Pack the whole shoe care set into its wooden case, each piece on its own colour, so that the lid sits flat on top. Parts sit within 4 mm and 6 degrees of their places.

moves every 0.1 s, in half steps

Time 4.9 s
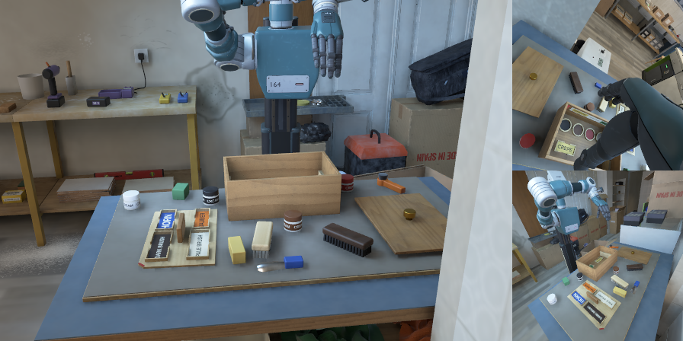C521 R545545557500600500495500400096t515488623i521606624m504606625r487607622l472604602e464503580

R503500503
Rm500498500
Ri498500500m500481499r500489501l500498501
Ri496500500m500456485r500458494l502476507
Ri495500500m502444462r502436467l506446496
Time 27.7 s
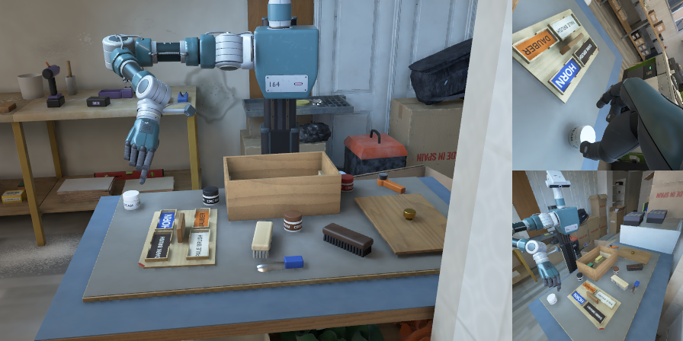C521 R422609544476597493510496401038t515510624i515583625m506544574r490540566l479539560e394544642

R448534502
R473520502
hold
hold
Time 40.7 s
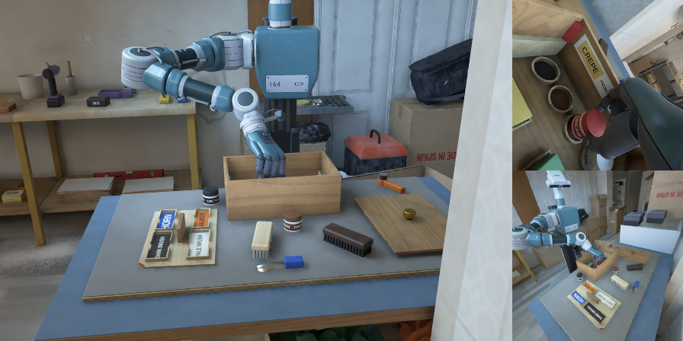C521 R505615536491598482557491418023t515520624i515570625m506545563r490542556l478542551e420547590

hold
hold
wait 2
R504496501
hold
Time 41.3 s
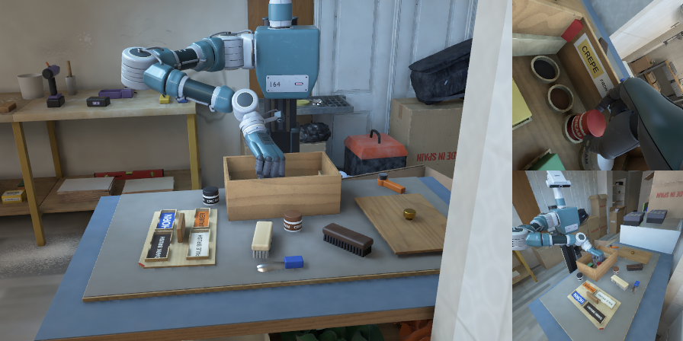C521 R504615536491598482557490418023t515520624i515570625m506545563r490542556l478542551e420547590

hold
hold
R503502503
R503506503
R501510501
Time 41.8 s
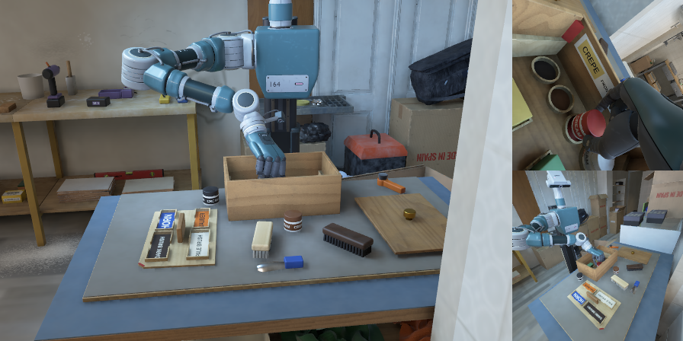C521 R505616536491598482557490418023t515520624i515570625m506545563r490542556l478542551e420548590

R501510501
R501510501
R503510503
R503512503
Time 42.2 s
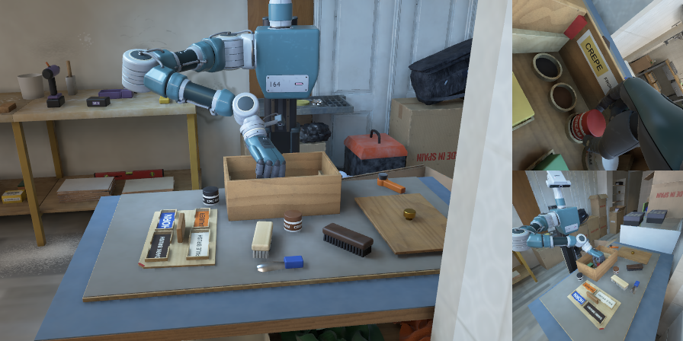C521 R505618535491598482557490418023t515520624i515570625m506545563r490542556l478542551e420549590

R503512503
R501510501
R501510501
R501508501
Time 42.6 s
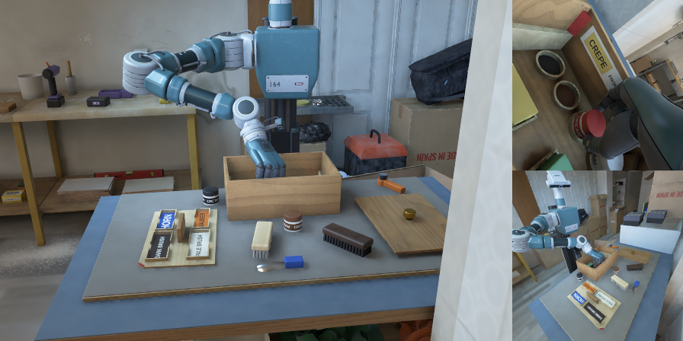C521 R505620535491598482557490418023t515520624i515570625m506545563r490542556l478542551e420550590

R501498501
hold
hold
hold
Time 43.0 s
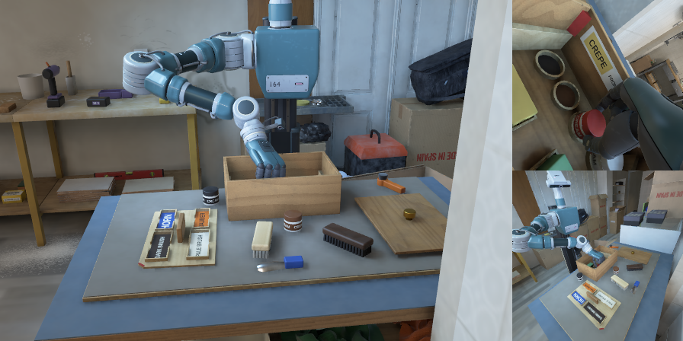C521 R505620535491598482557490418023t515520624i515571625m506545563r490542556l478542551e420550590

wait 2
R503500503t501516497i502485496r500501500
R503502503t501507499i501494499
Rt500499500i500501500r500499500
R501500501i500501500r500499500
R501498501t500498500i500501500
R501492504t500498500i500502500
R499470510503506497500t500496500i500505500m500500501
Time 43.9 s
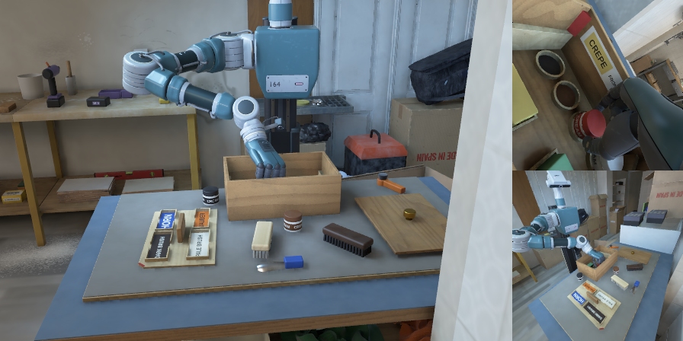C521 R505620536491598482557490418027t514517624i515573626m506545563r490542556l478542551e420550590

R492444517506512494500t500491500i500511500m500499505r500499504l500499501
R476418524508520489500t501493500i500509500m500500506l501498505
R458406531511528483500t501496500m500500506r500499508l500498504
R434410530513534479500m500500506l501498506
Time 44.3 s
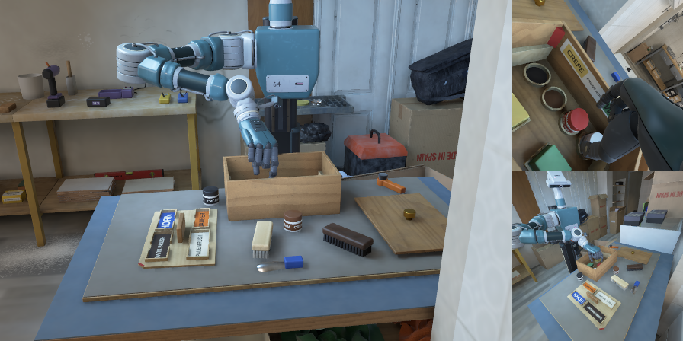C521 R500605540497599489544491411039t515510624i515583626m506545569r490541560l479540554e414543597

R414428527511538477500m500499505
R398452520511540474500r500500502l501499504
R391474516510540473500m500499502r500500502l500500502
R390502515507538473500
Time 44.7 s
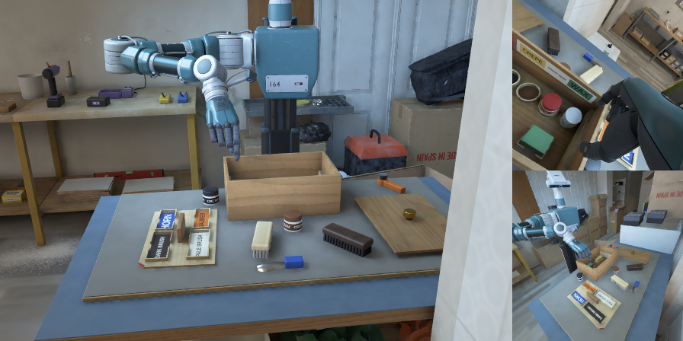C521 R480594545514599495516493402039t515510624i515584626m506544574r490540565l479539559e401542618

R400530516504538473500
R435564514503534477500
R473586510501530482500e493518527
R497586506500522486500
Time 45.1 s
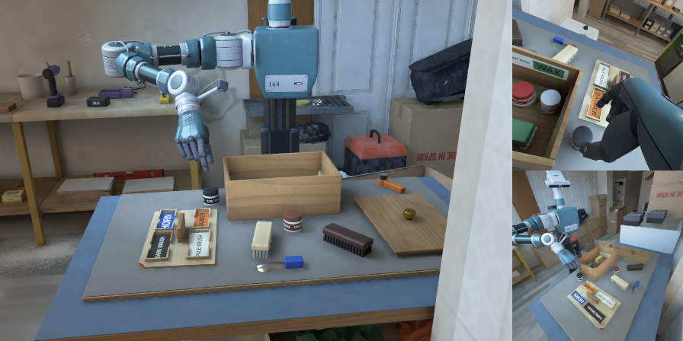C521 R465605547529595492490495401039t515510624i515584626m506543574r490541566l479539559e396547633

R503566506499514490500
R503536506
R501512504499502499500
hold
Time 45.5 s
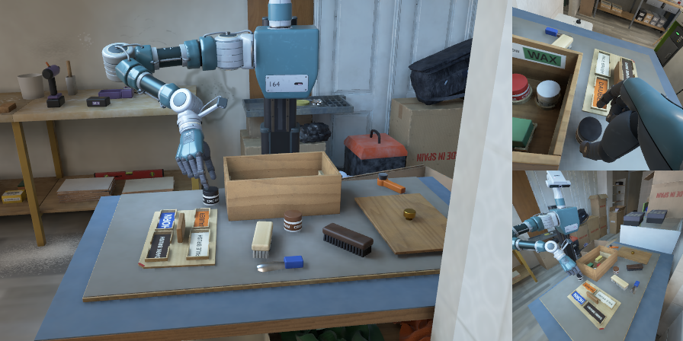C521 R465614548533594489483495402039t515510624i515584626m506543574r490541566l479539559e396549632

R503498503
R503500503t500502500i500498500
R501512501501500501500t500505500i500496500
R501526501i500496500
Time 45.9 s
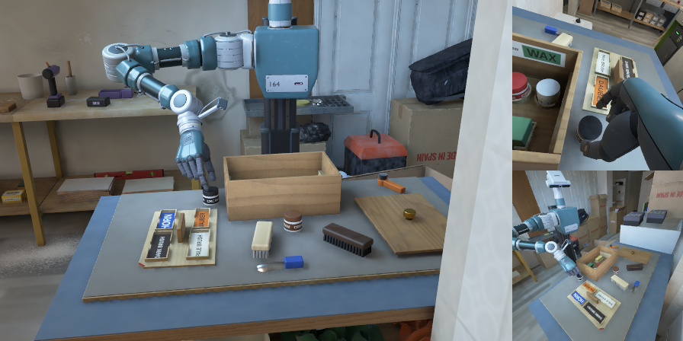C521 R465616548532594490483495402035t515513624i515581626m506543574r490541566l479539559e396549632

R503532500t500504500i500496500
R501528501t500504500i500495500
R501518501i500495500
R503510503t500504500i500494500
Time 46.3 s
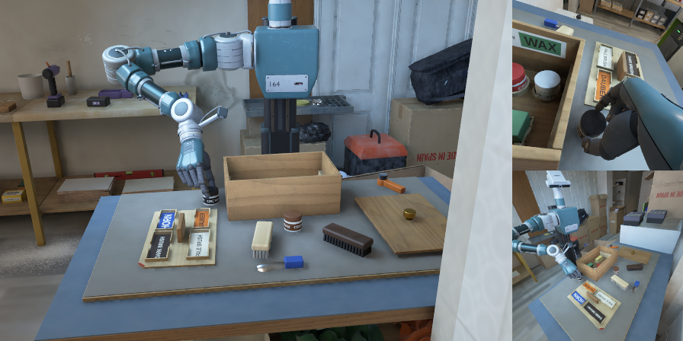C521 R465621548532594490483495402028t515517624i515576626m506543574r490541566l479539559e396551630

Rt500504500i500494500
Rt500504500i500494500
R501500501t500501500i500499500
Rt500506499i501493499m500500499r500500499
Rt501513498i502487497m500500497r500500497l500500498
Rt501518496i502482495l501500497
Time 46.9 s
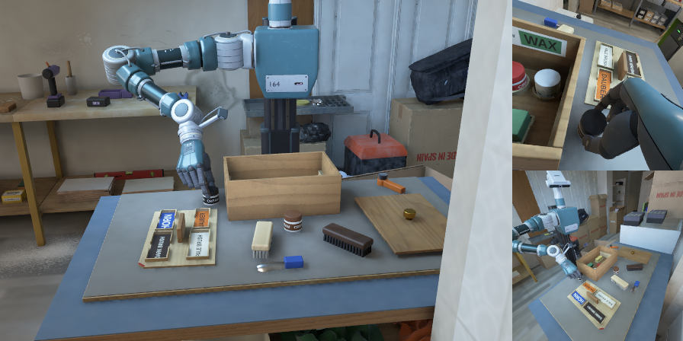C521 R465622548532594490483495402023t515520624i515572626m507543573r490541565l479539559e396551630

Rm500500497r500500497
Rt501518496i502482495m500500497r500500497l501501497
R501484501m500500497r500500497
R497460503m500500497r500500497l500500498
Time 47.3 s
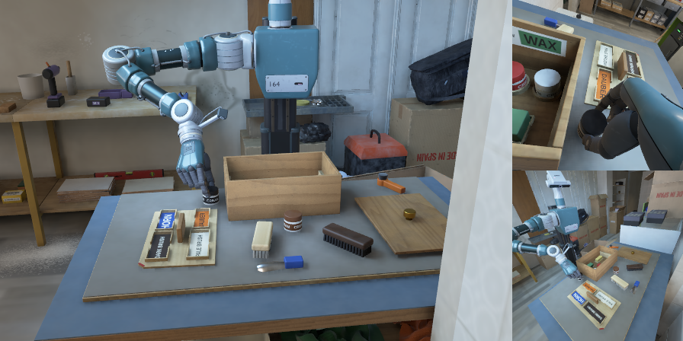C521 R465621548532594490483495402022t516520624i515571625m507543569r490541561l479540555e396551631

R492430503m500500497r500500497l500500498
R486402503500502500500
R490384501500504500500m500500497r500501497l500501498
R499378501500506500500
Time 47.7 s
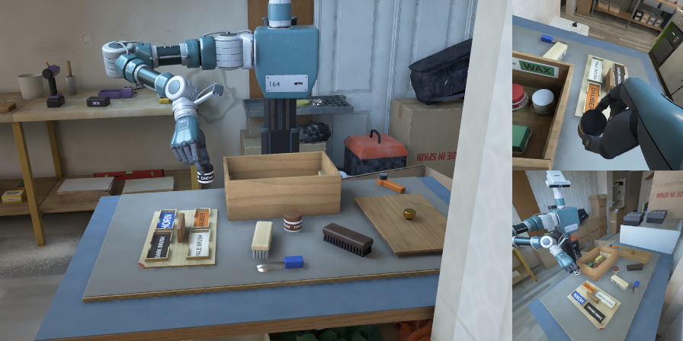C521 R462603548532594489482495402022t516520624i515571625m507543566r490541558l479540553e395547637

R530398498500508500500
R572436495501510501500m500501498r499501499l500501499e515476433
R605480491501512501500e529478394
R617514490500514500500e543488377
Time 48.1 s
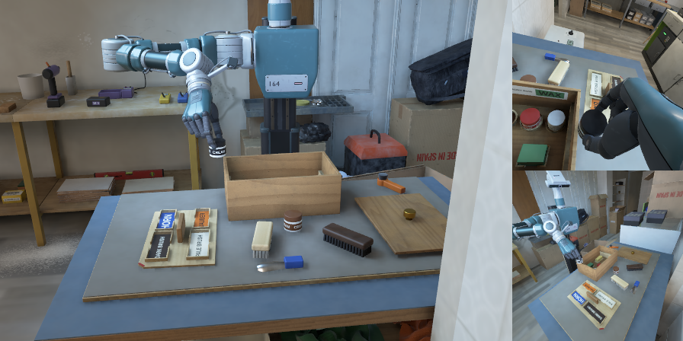C521 R474588546531594487475495403023t516520624i515571625m507544563r490542557l478541552e398542624

R620534492500514500500m500501499r500501499e559502370
R619538494500512500500e576510370
R619538494500512500500e589514374
R619538491499512499500
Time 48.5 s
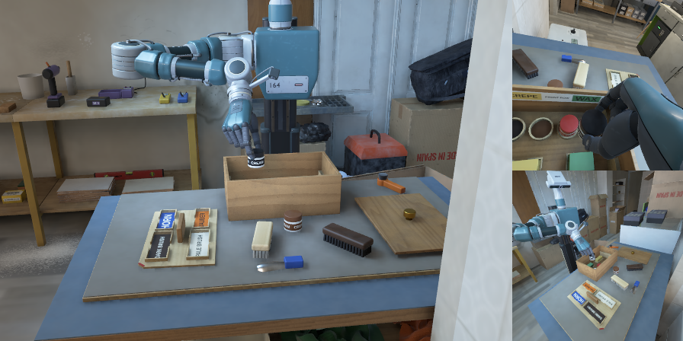C521 R499596544530594485466496406023t516520624i515571625m507545562r490543556l478541551e414543597

R619542491499512499500
R617548490500510500500
R609548490500508500500
R595550487
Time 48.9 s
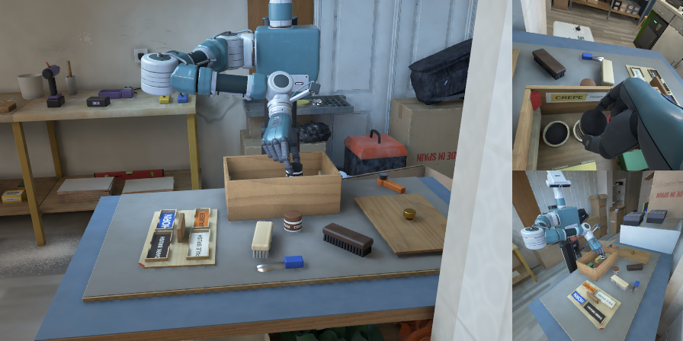C521 R523606541529594482459495409023t516520624i515571625m507545562r490543556l478541551e438551577

R572548487
R547544487
R525532491
R510516496
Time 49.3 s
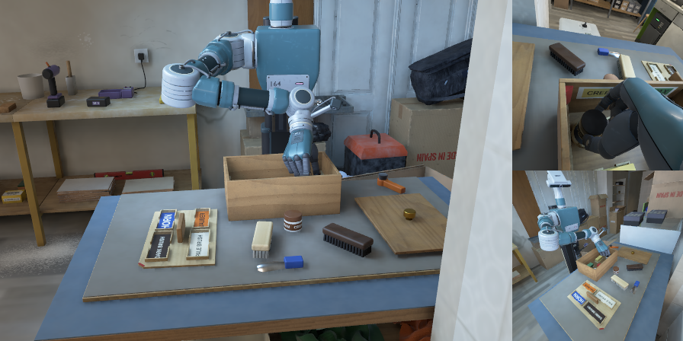C521 R533615538528594482458495409023t516520624i515571625m507545562r490543556l478541551e449557573

hold
hold
R503498503
R503500503
R501506501
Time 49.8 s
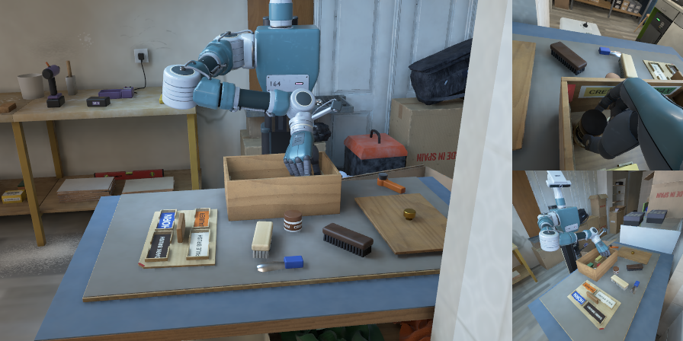C521 R534616538529594482458495409023t516520624i515571625m507545562r490543556l478541551e450557573

R501510501
R501510501500502500500
R501510501
R501510501
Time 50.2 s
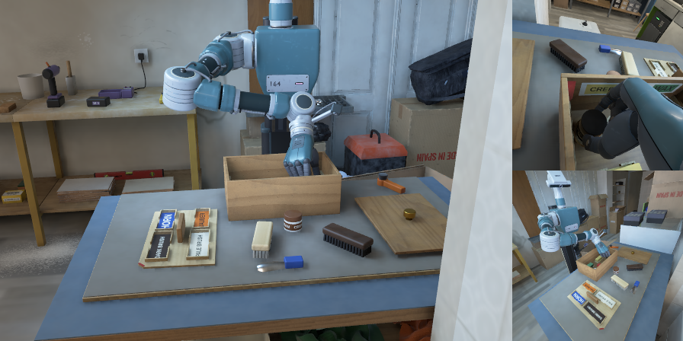C521 R534618538529594482458495410023t516520624i515571625m507545562r490543556l478541551e450558573

R501510501
R503510503
R503510503
R501510501
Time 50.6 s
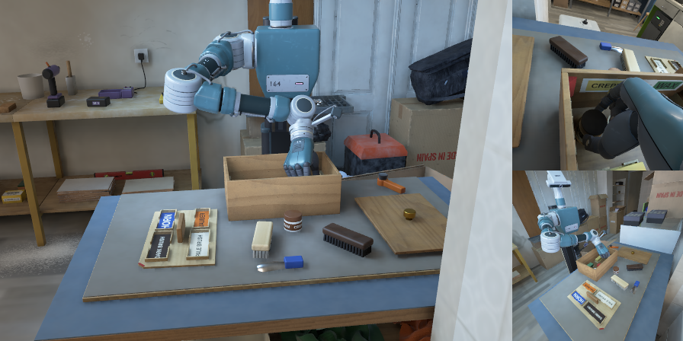C521 R534620538529594482458495410023t516520624i515571625m507545562r490543556l478541551e450560573

R501508501t500518496
hold
R501498501
hold
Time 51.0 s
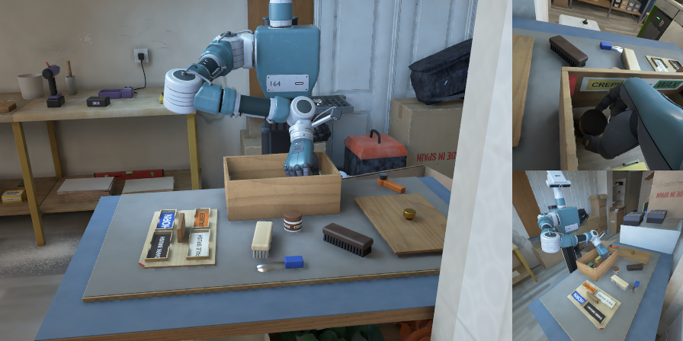C521 R534621538529594482458495410023t516520624i515571625m507545562r490543556l478541551e450560573

hold
R503500503
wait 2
R501502501t500510498i501490498
Rt500501500i500499500
Rt500499500i500501500
R503500503t500499500i500502500
R503498503t500498500i500502500
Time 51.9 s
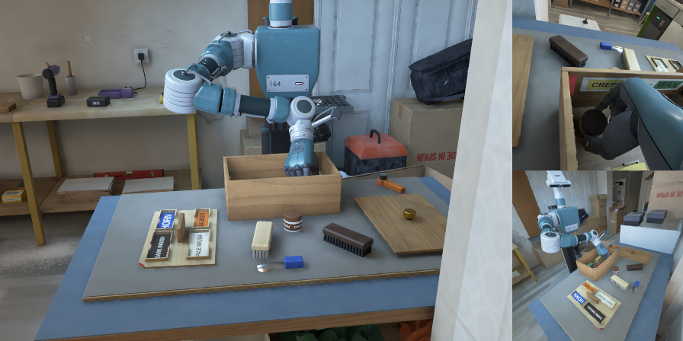C521 R534621538529594482458495410026t515518624i515573625m507545562r490543556l478541551e450560573

R501492504t500498500i500502500
R497470508499500501500t500493500i500508500m500499504r500498502l500499502
R492442514500504503500t500493500i500509500m500499506r500498506l500499503
R486410520503508508500r500500505l501497504
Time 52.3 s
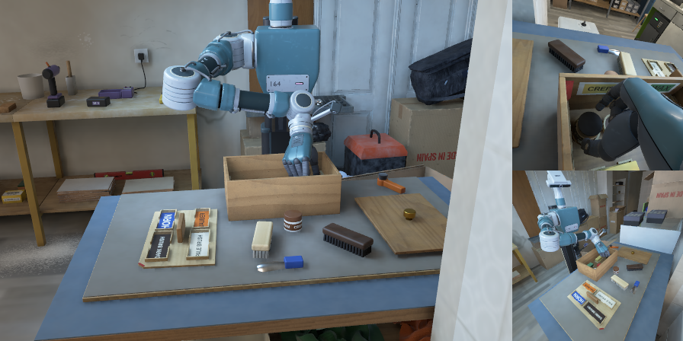C521 R533615540528594481457495410034t515513624i515580625m507544566r490541558l478541553e449557573

R480390517506512511500m500500506r500499503l501499505
R479392485507516516500m500500506r500500502l500500503
R477410444509518517500m500499505r500500502l500500503
R480446404511520517500r500500502
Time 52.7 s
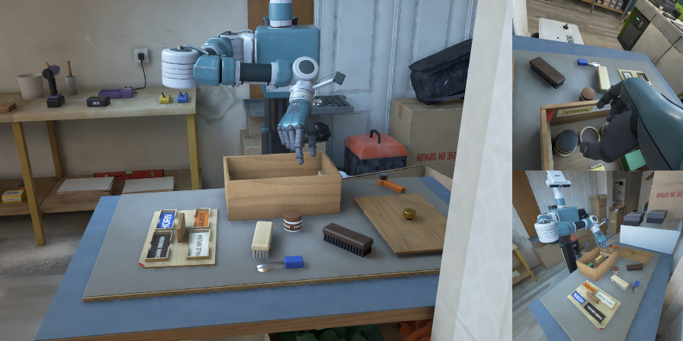C521 R527594536517597483448494415038t515510624i515583625m507544573r490541562l478540557e451543571

R482484384510520516500r500500502
R482520381509518514500r500500502l501500502
R478546394507514513500r500500502
R474574432506510508500
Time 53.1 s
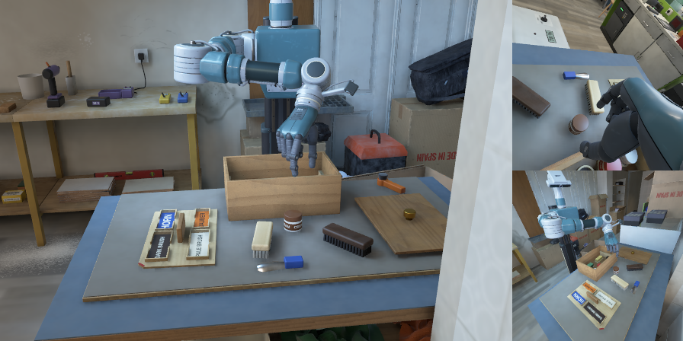C521 R523596513505599490438495422038t515510624i515583625m507543574r490541565l479539560e460542569

R472588472
R476584496
R482564501
R492536503
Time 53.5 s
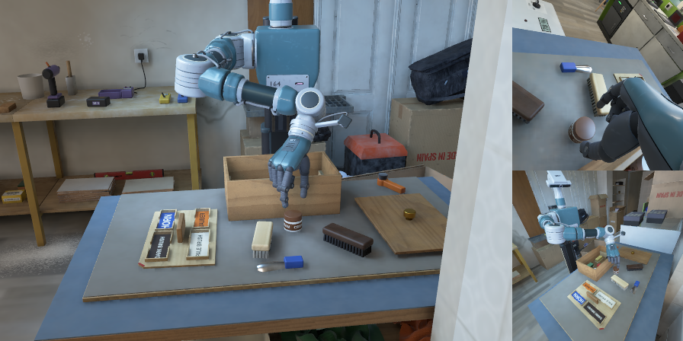C521 R517612509503600491436495423038t515510624i515583625m507543574r490541565l479539560e459550569

hold
hold
hold
R504514501t500503500i501497500
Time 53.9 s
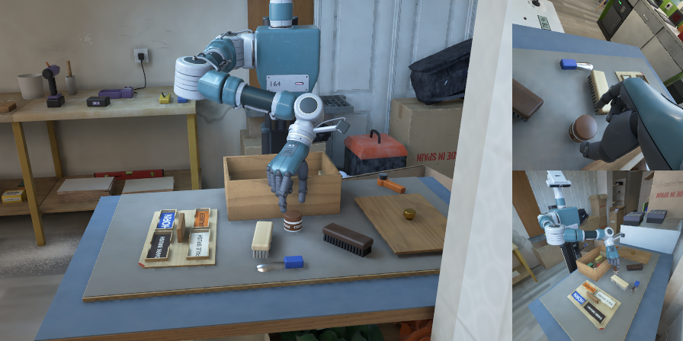C521 R517614509503599490436495423038t515510624i515583625m507543574r490541565l479539560e459551569

R504528501499502501500t500505500i501495500
R504534501i500495500
R503528500t500504500i500495500
R501520501t500504500i500495500
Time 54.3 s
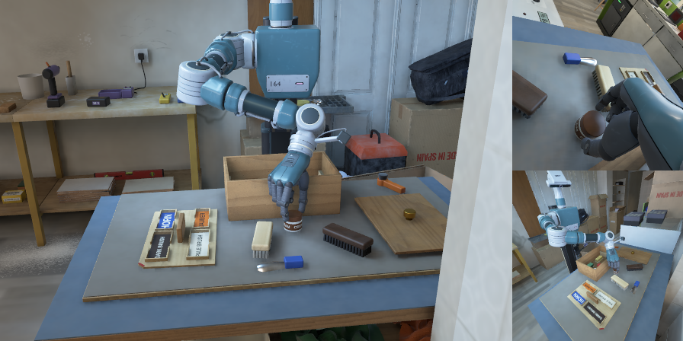C521 R517621508502599490436494423030t515515624i515577625m507543574r490541565l479539560e460554569

R500512503i500495500
Rt500504500i500495500
R501502501t500504500i500495500
Rt500504500i500495500
Ri500497499l500500499
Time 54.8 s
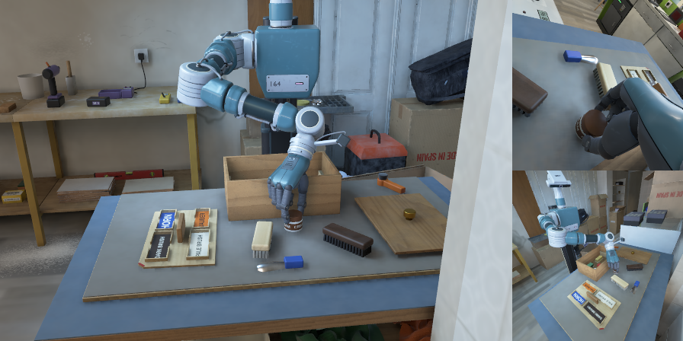C521 R517622508503599490436494424024t515518625i515572626m507543574r490541565l479539560e460555569

Rt500509498i501491498m500500498r500500498l500500498
Rt501516497i502485496m500500497r500500497l500500497
Rt501517496i502484496m500500497
R503498503t501517497i502482496m500500497r500500497l501500497
Rm500500497r500500497
Rm500500497l501501498
Rt501517496m500500497r500500497l500500498
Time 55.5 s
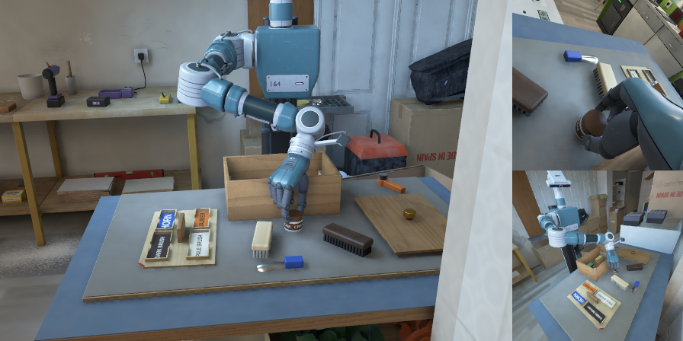C521 R517622509503599490436494424022t515520624i515571625m507543568r490540560l479539555e460555569

hold
Rt501518496m500500497r500501497l500500498
hold
R503486506
R506464508m500501498r499501499l500501499
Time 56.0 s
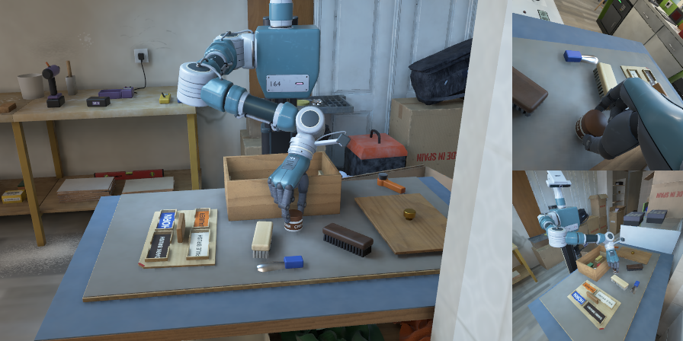C521 R517621509503599490436494423022t515520624i515571625m507543565r490541557l479540553e460554569

R510432510e496472499
R514404514e496460499
R516386515m500501499r500501499l500501499
R517380520
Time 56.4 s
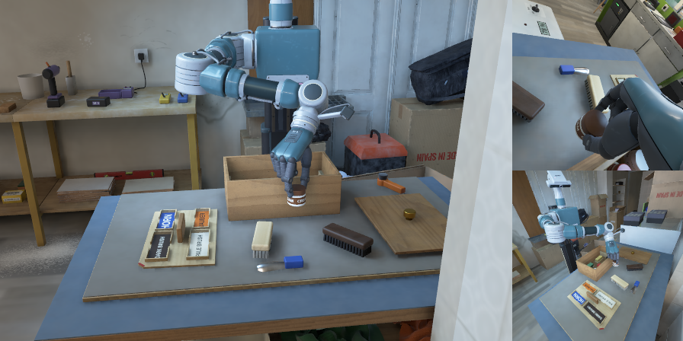C521 R519603511503599490436494424023t515520624i515571625m507544563r490542557l478541552e459546569

R516392538
R510416569
R502456595e477448511
R495498610e482430516
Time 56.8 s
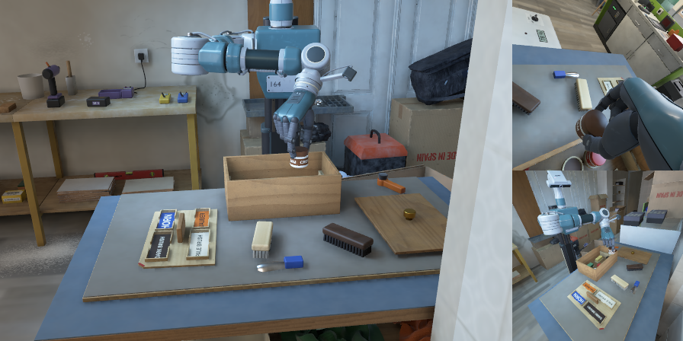C521 R521586523503599490436494423023t515520624i515571625m507545563r490543556l478541551e457535570

R492544599e492450511
R495584574503502500500e497504500
R496604538
R499604510
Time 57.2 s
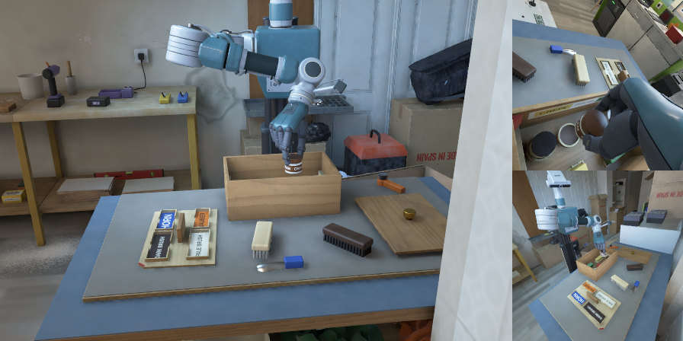C521 R520600539503599490435494424023t515520624i515571625m507545563r490543556l478541551e456533571

R499588496
R501568493
R503544494
hold
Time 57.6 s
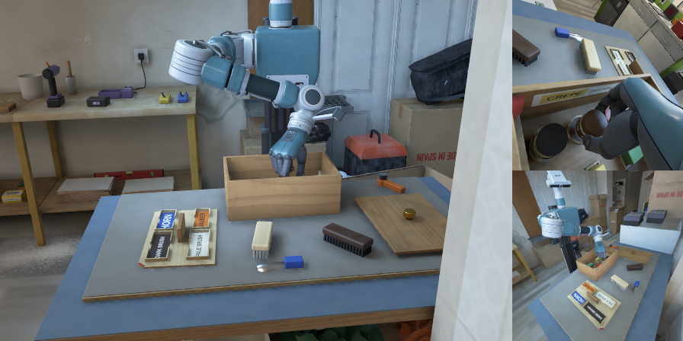C521 R519615537503600490435495424023t515520624i515571625m507545563r490543556l478541551e458541569

hold
R500498503
hold
hold
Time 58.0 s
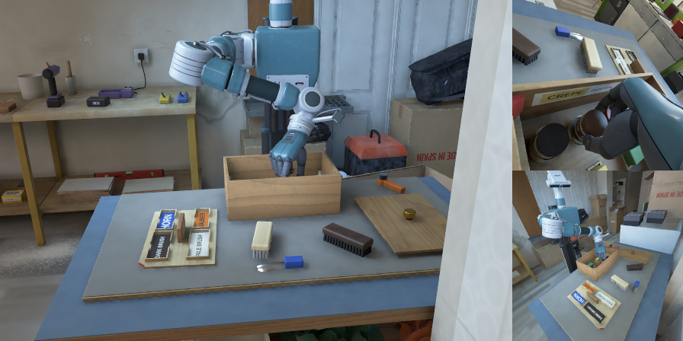C521 R519616537503599490435495424023t515520624i515571625m507545563r490543556l478541551e457541570

hold
R503500500
hold
R501500501
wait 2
R501500501
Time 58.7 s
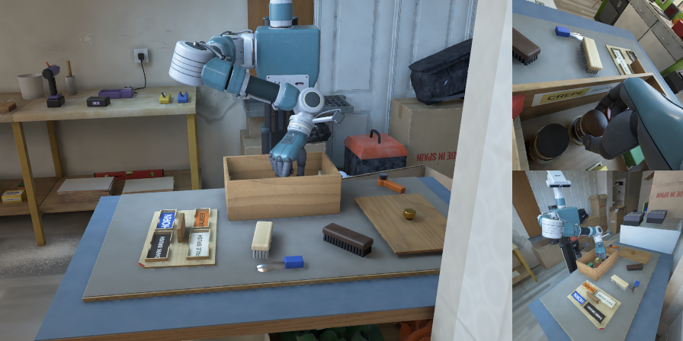C521 R519616537503599490435495424023t515520624i515571625m507545563r490543556l478541551e457542570

R501504501
R501510501
R503510500
R503510500
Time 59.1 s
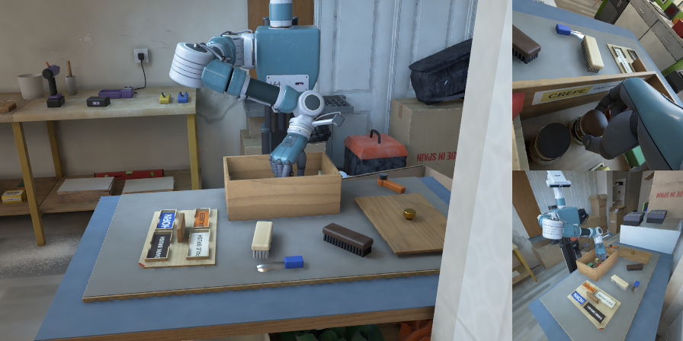C521 R519618537503599490435494424023t515520624i515571625m507545563r490543556l478541551e458543569

R501508501
R503508503
R503508503
R501510501
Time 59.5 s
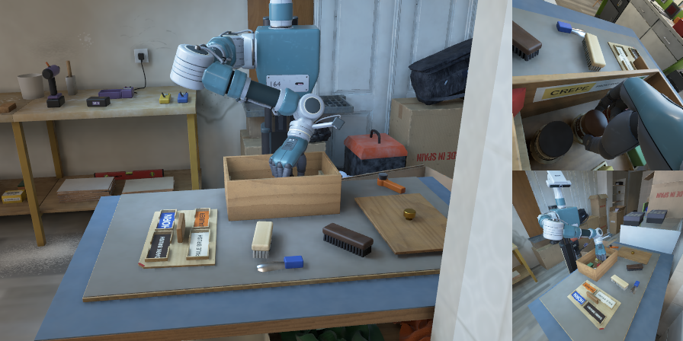C521 R519620537503599490435495424023t515520624i515571625m507545563r490543556l478541551e458544569

R501510501
R501506501
R501498501
hold
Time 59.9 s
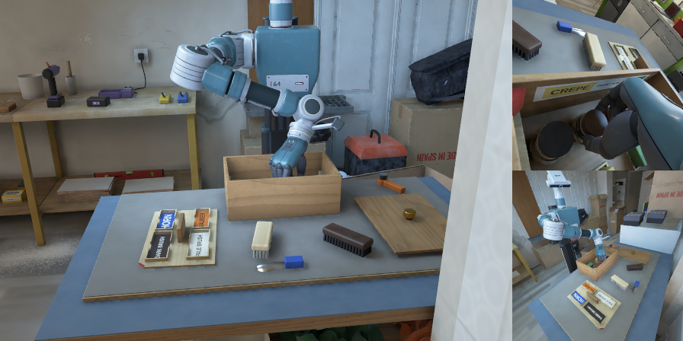C521 R519620536503599490435495424023t515520624i515571625m507545563r490543556l478541551e458544569

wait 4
R503502503t501515497i502485496
Rt500506499i501494499
Rt500499500i500501500
R503500503t500499500i500501500
R503498503t500498500i500502500
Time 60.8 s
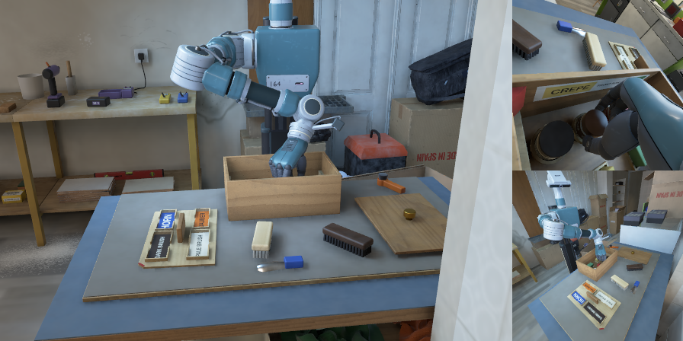C521 R519620537503599490435494424026t515518624i515573625m507545563r490543556l478541551e458544569

R503492503t500498500i500502500
R503474503t500496500i500504500m500500501
R501452501i500505500m500499505r500498503l500499504
R501424501t500498500m500498507r500498506l500499503
